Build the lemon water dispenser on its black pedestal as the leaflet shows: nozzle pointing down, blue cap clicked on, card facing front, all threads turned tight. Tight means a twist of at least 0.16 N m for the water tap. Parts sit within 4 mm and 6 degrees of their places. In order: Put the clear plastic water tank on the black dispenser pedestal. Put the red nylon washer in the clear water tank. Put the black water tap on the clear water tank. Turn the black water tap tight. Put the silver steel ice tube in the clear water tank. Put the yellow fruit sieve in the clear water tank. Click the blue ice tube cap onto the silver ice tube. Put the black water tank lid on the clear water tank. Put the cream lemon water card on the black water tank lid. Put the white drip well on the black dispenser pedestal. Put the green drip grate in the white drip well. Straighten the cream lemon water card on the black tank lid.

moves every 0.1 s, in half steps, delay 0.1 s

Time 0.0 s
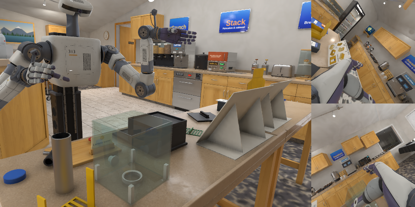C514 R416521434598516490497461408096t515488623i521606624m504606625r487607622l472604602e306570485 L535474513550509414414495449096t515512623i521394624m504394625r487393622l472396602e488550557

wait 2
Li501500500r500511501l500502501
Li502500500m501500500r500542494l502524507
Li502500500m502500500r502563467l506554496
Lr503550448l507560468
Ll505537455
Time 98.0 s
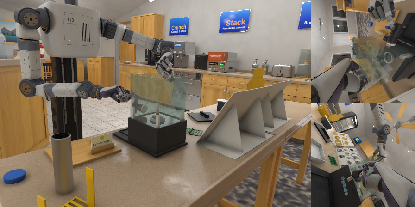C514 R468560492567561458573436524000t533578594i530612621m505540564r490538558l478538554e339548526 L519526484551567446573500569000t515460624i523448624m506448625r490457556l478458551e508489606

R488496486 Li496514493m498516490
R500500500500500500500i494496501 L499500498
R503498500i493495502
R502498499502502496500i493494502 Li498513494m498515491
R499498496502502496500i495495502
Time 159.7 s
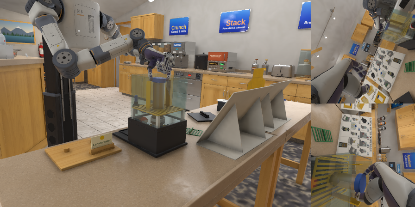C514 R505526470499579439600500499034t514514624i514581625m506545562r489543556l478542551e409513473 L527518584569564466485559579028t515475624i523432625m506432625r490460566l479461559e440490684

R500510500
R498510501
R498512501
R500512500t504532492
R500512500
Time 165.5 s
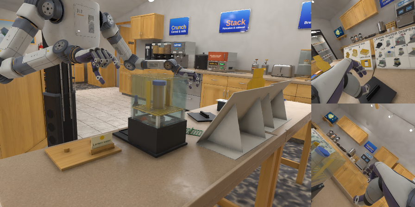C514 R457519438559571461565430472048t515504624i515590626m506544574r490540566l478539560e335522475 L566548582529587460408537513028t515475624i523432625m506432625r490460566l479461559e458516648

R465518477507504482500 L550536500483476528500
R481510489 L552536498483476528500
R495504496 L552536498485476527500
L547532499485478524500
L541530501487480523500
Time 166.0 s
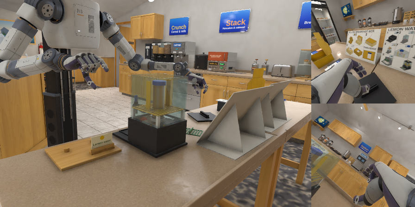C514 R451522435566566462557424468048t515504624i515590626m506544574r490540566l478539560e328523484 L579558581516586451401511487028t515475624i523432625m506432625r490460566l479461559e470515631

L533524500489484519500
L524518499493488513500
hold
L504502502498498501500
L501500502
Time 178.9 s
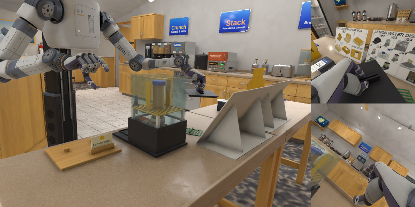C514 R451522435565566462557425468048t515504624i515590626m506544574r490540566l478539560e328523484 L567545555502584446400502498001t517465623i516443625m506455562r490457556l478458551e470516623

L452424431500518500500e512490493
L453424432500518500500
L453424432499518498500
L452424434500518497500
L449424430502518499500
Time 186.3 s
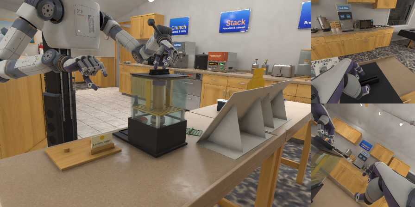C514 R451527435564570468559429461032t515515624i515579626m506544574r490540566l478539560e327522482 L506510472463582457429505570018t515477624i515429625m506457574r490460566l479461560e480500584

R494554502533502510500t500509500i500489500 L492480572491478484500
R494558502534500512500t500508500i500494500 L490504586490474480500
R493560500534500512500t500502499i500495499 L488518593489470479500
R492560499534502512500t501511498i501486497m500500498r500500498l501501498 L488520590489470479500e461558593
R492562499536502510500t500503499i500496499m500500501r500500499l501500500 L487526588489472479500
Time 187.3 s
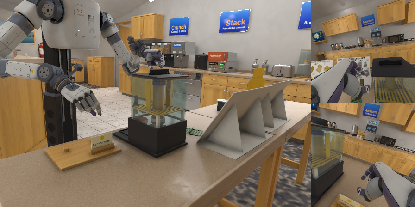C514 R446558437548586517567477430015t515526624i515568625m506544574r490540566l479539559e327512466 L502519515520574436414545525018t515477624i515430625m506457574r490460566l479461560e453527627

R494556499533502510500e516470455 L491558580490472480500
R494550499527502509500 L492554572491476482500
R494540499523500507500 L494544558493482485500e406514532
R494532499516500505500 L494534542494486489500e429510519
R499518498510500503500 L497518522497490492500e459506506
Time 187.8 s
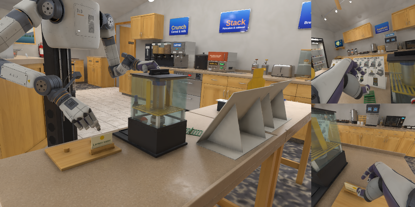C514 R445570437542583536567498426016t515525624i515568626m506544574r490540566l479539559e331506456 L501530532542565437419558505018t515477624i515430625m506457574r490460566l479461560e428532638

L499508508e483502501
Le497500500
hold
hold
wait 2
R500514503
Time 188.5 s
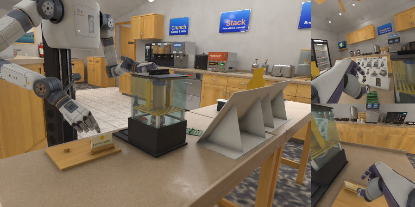C514 R445571437542583538567500426016t515525624i515568626m506544574r490540566l479539559e331506456 L501531533545564438419559503018t515477624i515430625m506457574r490460566l479461560e425532638

R502528506498502501500
R505540506
R506538505
R505534504
R502526503
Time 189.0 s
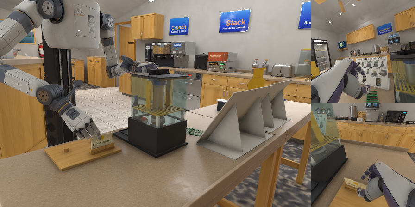C514 R446579439541583537567500426016t515525624i515568626m506544574r490540566l479539559e334511459 L501531533545564438419559503018t515477624i515430625m506457574r490460566l479461560e425532638

R502516503
hold
hold
hold
Rt500505500i500494500
hold
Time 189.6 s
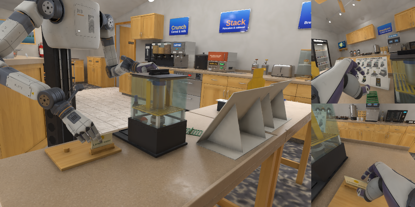C514 R446581439542583537567500425014t515526624i515567626m506544574r490540566l479539559e335512459 L501531533545564438419559503018t515477624i515430625m506457574r490460566l479461560e425532638

Rt500505500i500493500
Rt501504500i501493500
Rt500504500i501493500
Rt500504500i501493499
Rt500504500i501493499
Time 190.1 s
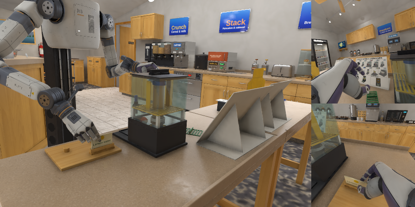C514 R446581439542583537567500425001t515533624i516556626m506544574r490540566l479539559e335512459 L501531533545564438419559503018t515477624i515430625m506457574r490460566l479461560e425532638

Rt500504500
Rt500504500
Rt500504500i500501500
Rt500503499i500497499
Rt501508497i502490496m500500498r500500498l500500498
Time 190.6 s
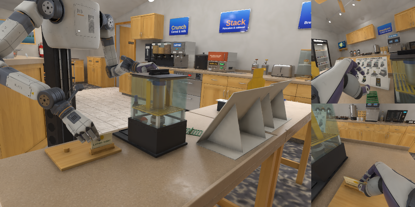C514 R446581439542583537567500425000t515538625i516553626m506544574r490540566l479539559e335512459 L501531533545564438419559503018t515477624i515430625m506457574r490460566l479461560e425532638

Rt501513494i503483493m500500497r500500497
Rt502515494i503483493m500500497r500500497l501500497
Rm500500497r500500497
Ri502485493m500500497r500500497l501501498
Rm500500497r500500497l501500498
Rt501516494m500500497r500500497l500500498
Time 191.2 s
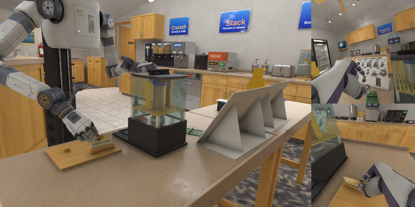C514 R446581439542583537567500425000t517538624i521550625m506544569r490540561l479540555e335512459 L501531533545564438419559503018t515477624i515430625m506457574r490460566l479461560e425532638

hold
R500498503m500500497r500501497l500500498
R498484501
R500470500
R502452499500500500500t500516494i496485493m500501498r499501499l500501499
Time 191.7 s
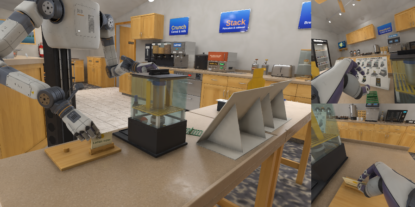C514 R446578439542583537567500425000t518537624i524549625m506544565r490541557l479539553e334511459 L501531533544564438419559503018t515477624i515430625m506457574r490460566l479461560e425532638

R501442502
R504426502t505515495r500501499l500501499
R508412504
R512400506501502502500i501486494r500501499l500501499
R513394507
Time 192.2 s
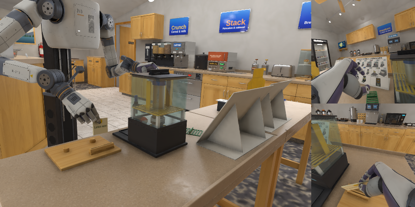C514 R447558440541583536566500425000t513539624i517550625m506545563r490542556l478541551e330506456 L501531533545564438419559503018t515477624i515430625m506457574r490460566l479461560e425532638

R513392507
R515392506498500501500
R516390508t508515494r500501500
R514392509500502500500
R516392508500502500500e519464463
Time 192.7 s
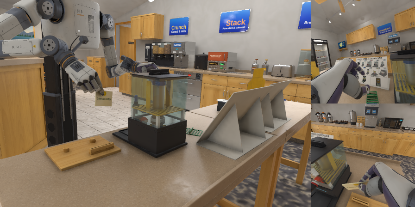C514 R451531442541584535565500424000t514539624i517551625m506545563r490543556l478542551e332499449 L501531533545564438419559503018t515477624i515430625m506457574r490460566l479461560e425532638

R520394510
R532398516500502503500
R545406523500504503500
R564422531498506504500
R578434539498508504500
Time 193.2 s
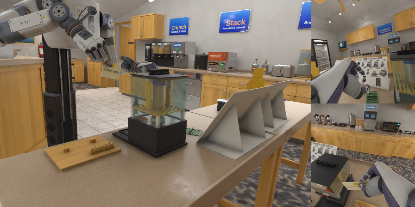C514 R460506446541585533562501422000t514539623i517551625m506545563r490543556l478542551e347496441 L501531533545564438419559503018t515477624i515430625m506457574r490460566l479461560e426532638

R587448544498510504500
R591458546496510505500
R593462549496510505500
R595462548495510504500
R595464548495510504500
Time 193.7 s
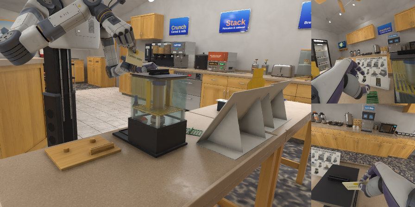C514 R483495458540588527555501417000t515539624i517551625m506545563r490543556l478542551e384499443 L501531533545564438419559503018t515477624i515430625m506457574r490460566l479461560e425532638

R591468546496510505500
R580482542498510504500
R564502534497508502500
R537522519498504501500
R513532507
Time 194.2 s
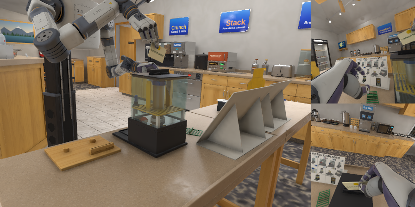C514 R502493467538590523549501413000t515539624i517551625m506545563r490543556l478542551e406496452 L501531533545564438419559503018t515477624i515430625m506457574r490460566l479461560e426532638

R500526500
Rt508514495i503485493
hold
R500500500
hold
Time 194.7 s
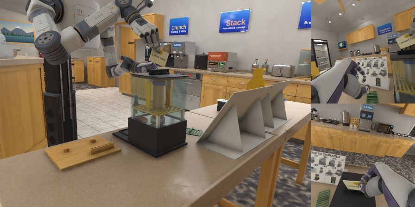C514 R502496467539589523549501413000t516538624i517550625m506545563r490543556l478542551e405498452 L501531533545564438419559503018t515477624i515430625m506457574r490460566l479461560e426532638

hold
hold
R499506496504492489500
R498512491509484476500
R496518488509484473500
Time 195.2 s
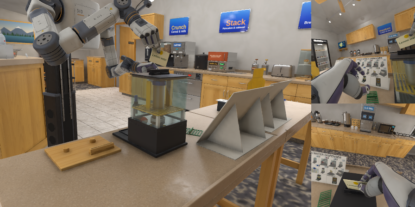C514 R502497467544586527554499416000t516538624i517550625m506545563r490543556l478542551e400501451 L501531533544564438419559503018t515477624i515430625m506457574r490460566l479461560e426532638

R497518490507488480500
R499512496504492489500
hold
R501500502500500497500
hold
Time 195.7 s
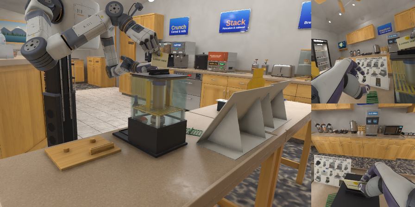C514 R502499466550580533559497419000t516538624i517550625m506545563r490543556l478542551e393504451 L501531533544564438419559503018t515477624i515430625m506457574r490460566l479461560e426532638

hold
hold
hold
Rt505515495
hold
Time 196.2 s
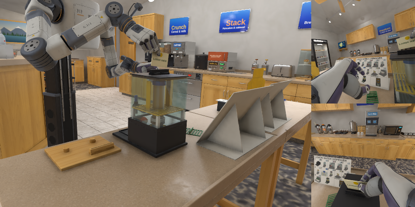C514 R502499465551580533558497419000t516538624i517550625m506545563r490543556l478542551e393504451 L501531533545564438419559503018t515477624i515430625m506457574r490460566l479461560e426532638

hold
hold
R499502498500498500500
R500506497500494500500
R500510497500492500500
R500512500e492496493
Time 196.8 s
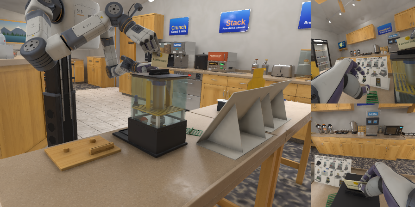C514 R502500465550580534560497420000t516538624i517550625m506545563r490543556l478542551e392504450 L501531533545564438419559503018t515477624i515430625m506457574r490460566l479461560e426532638

R501510502
R504510505
R505510506
R505510506
R504512505
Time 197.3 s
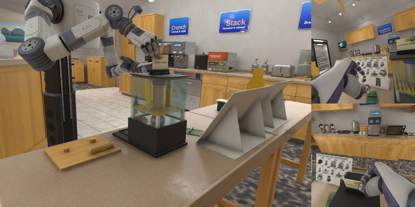C514 R502502466550580535561496421000t516538624i517550625m506545563r490543556l478542551e391505450 L501531533545564438419559503018t515477624i515430625m506457574r490460566l479461560e426532638

R502500499
hold
hold
R501502502
hold
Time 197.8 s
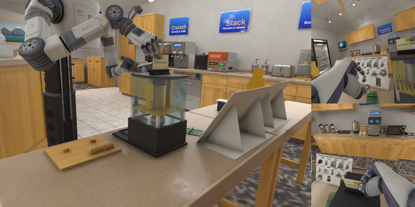C514 R502502466549580535561496421000t516538624i517550625m506545563r490543556l478542551e391504450 L501531533544564438419559503018t515477624i515430625m506457574r490460566l479461560e426532638

hold
R500490500
R502480499
R502474499
R500478500
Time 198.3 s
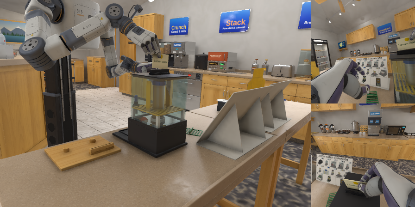C514 R502500466549580535561496421000t516538624i517550625m506545563r490543556l478542551e392503450 L501531533545564438419559503018t515477624i515430625m506457574r490460566l479461560e426532638

R498486501
hold
hold
hold
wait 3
R500506500498500504500
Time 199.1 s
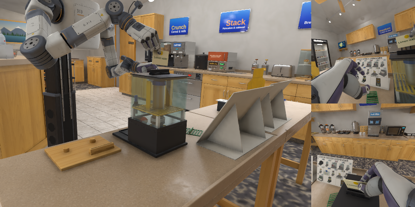C514 R502498466549580535561496421000t516538624i517550625m506545563r490543556l478542551e393503449 L501531533545564438419559503018t515477624i515430625m506457574r490460566l479461560e426532638

R502512499499498508500
R502510499499498508500
R500506500
hold
hold
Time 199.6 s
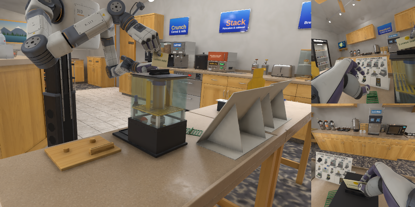C514 R502499466545582535562499422000t516538624i517550625m506545563r490543556l478542551e394502449 L501531533545564438419559503018t515477624i515430625m506457574r490460566l479461560e426532638

hold
Rt504516494i502486494
hold
hold
R500502500
R500504500
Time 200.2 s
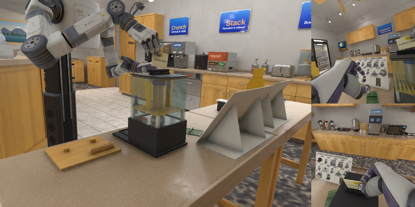C514 R502499466545582535562499422000t515538624i517551625m506545563r490543556l478542551e394502449 L501531533545564438419559503018t515477624i515430625m506457574r490460566l479461560e426532638

R503508500
R503510500
R501510502
R502510503
R504510505
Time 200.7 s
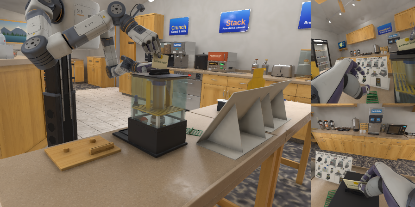C514 R502502466545582535562499422000t515539624i517551625m506545563r490543556l478542551e394503450 L501531533545564438419559503018t515477624i515430625m506457574r490460566l479461560e426532638

R505508504
R504508502500500497500
R500510500504500495500
R495512496507500492500
R494512495510500490500
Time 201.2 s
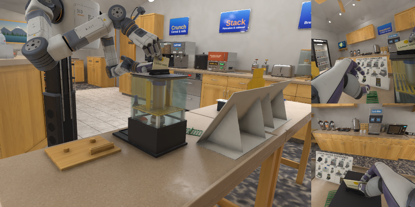C514 R503504466547581536562498422000t515539624i517551625m506545563r490543556l478542551e392505451 L501531533544564438419559503018t515477624i515430625m506457574r490460566l479461560e426532638

R494512495510500490500
R495512494508500491500
R496510495505500494500
R499508498
hold
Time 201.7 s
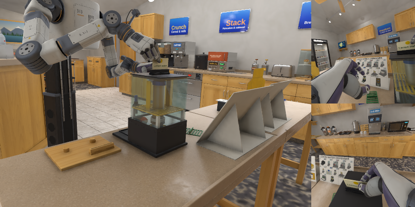C514 R502506465553574541562499422000t516539624i517551625m506545563r490543556l478542551e387508451 L501531533545564438419559503018t515477624i515430625m506457574r490460566l479461560e426532638

hold
Rt503512496i502489496
Rt501504499i500496499
Rt500499500i500501500
Rt500497500i500503500
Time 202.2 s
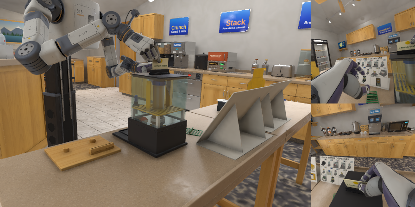C514 R502506465553574541562499422000t516538624i517552626m506545563r490543556l478542551e387508451 L501531533545564438419559503018t515477624i515430625m506457574r490460566l479461560e426532638

Rt500495500i500505499
Rt499489500i498515500m500498503r500498503l500499504
Rt499492500i498512500m500499507r500497504l500499503
Rt499496500m500500506r500498506l501498506
Rm500500503l501500503
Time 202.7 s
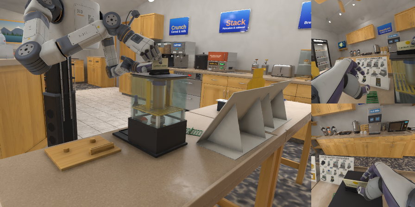C514 R502507465553574541562499422011t515528624i515565625m506543568r490541559l478540554e387508452 L501531533545564438419559503018t515477624i515430625m506457574r490460566l479461560e426532638

Rm500500502l500500503
Rm500500502r500500502l500500502
Rm500500503r500500502
Rm500500503r500500502
Rm499500504r500500502l500500501
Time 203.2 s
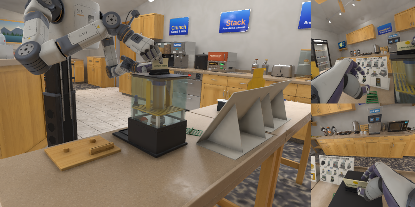C514 R502506465553574541562499422011t515528624i515566625m507543571r490540564l478540558e387508451 L501531533545564438419559503018t515477624i515430625m506457574r490460566l479461560e426532638

Rm499501504
Rm499501505
Rl501499501 Lt500502501i500497500m500500501
Rm500501504 Lt499515502i500483499m499497510r500500506l500500501
Lt499536498i500463494m498473535r499493527l501500515
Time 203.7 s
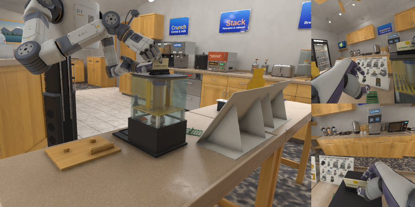C514 R501506465553574541562499422012t515528624i515566625m506543574r490540566l478539559e387508451 L501531533545564438419559503019t515477624i515429625m506457574r490460566l479461560e426532638

Lt500549487i501451485m497435538r496456547l497479540
Lt499541483i503460483m499422520r492421534l490439539
Rm500501503 Lt500525484i503478488m500445500r496426511l490417506
Li504492494m501477494r502453491l492439484
Lt501504496m500490495r504481492l499473481
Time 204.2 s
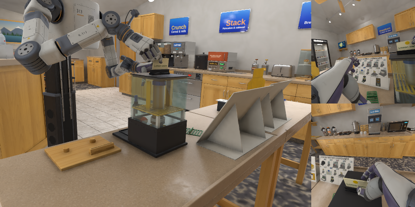C514 R501506465553574541562499422012t515528624i515566625m506543574r490540566l479539560e387508451 L501531533545564438419559503096t514534609i518372608m504377612r483382611l469390597e426532638

Rm500501503 Li502499499m500494497r504491495l501492492
R498496497 L503504500500496503500t500498501i501500501m500499500r502500501l503500500
R489480489 L504512502498490507500t500492505i500504503m500503502l502502502
R477462477m500500501 L504518502495482514500t500497502i500502501m500501500
R463450468497502500500m500500498 L502524503493476518500t500491506i500506503m500502501
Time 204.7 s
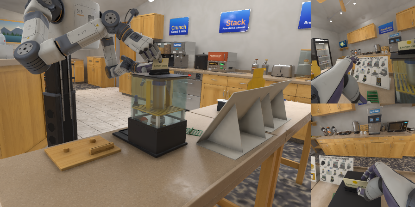C514 R500504464553574541562499422012t515528624i515566625m506544577r490540566l479539560e385506449 L502533533545565439417556499096t515532609i521373609m504373610r487372608l471380589e422534634

R446468463490508497500e454482472 L501526502493472520500t500502499i501500500m500499500e473512455
R432502461481518495500e427496480 L502532503491470522500t500495504i500503503m500502502e495508464
R428536462475522494500m500499499e411512495 L505536504493468523500t500504499i500499501m500501502e514504472
R430550465474524492500 L508540504493466523500t500497502i500501500m500501500e522502473
R432556467474524492500 L508544504493466523500t500504497i500499499m500500501e527502472
